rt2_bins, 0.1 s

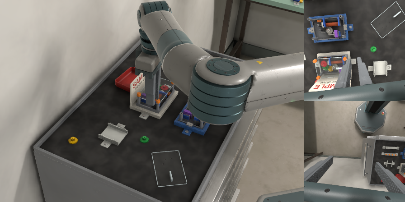R 471 -224 416, 0 0 -100, 0 100 0, 128. L 572 384 92, -1 -1 -100, -15 99 0, 18. Base. Camera 121 1153 858, 38 -65 -66, -85 -53 3

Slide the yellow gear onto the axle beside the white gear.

0 128 128 128 128 128 128 0 141 147 128 128 128 145 218 128 128 128
